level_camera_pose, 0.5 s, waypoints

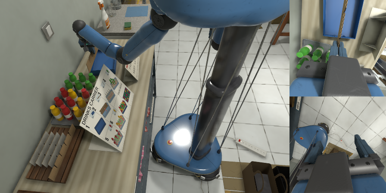R 489 835 1304, 0 100 -1, 81 0 59, 94. L -405 738 1044, 1 96 28, 100 0 -4, 6. Base. Camera 1761, -5 76 65, 100 7 0
R622709576500600499581500559094 L399684511501596528600500496006 B500500500

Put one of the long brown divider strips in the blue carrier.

R622708575500600500581500559094 L399684510501596528600500496000 B535462407
